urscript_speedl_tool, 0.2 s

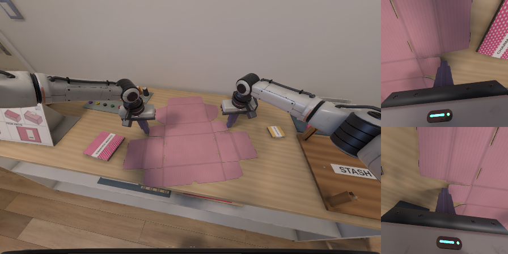R 195 518 469, -1 99 17, -100 1 -9, 0. L -212 518 431, -3 98 17, -100 -1 -9, 0. Base. Head 0 49. Camera 539, 0 75 66, 100 0 0

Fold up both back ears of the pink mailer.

speedl(in_tool([-0.013, 0.028, -0.094, 0.00, 0.00, 0.00]), a=5) # right
rq_move(255) # right
speedl(in_tool([-0.021, -0.032, -0.093, 0.01, 0.01, -0.01]), a=5) # left
rq_move(255) # left
set_base([0.000, 0.000, 0.00])
set_head([0.00, 0.00])
